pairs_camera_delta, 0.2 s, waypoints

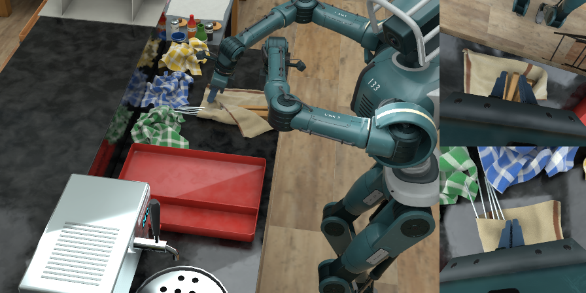R -28 -160 2146, -32 67 67, 15 -66 74, 2. L 167 -145 2107, -2 75 66, -10 66 -74, 27. Base. Camera 1359, 1 -74 -67

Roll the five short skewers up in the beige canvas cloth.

R: position x=+0 y=+0 z=+0 grip=+1 | L: position x=+5 y=-4 z=+13 rotation rx=+0.4 ry=-0.6 rz=-0.1 | base forward=+0 left=+0 turn_left=+0.0
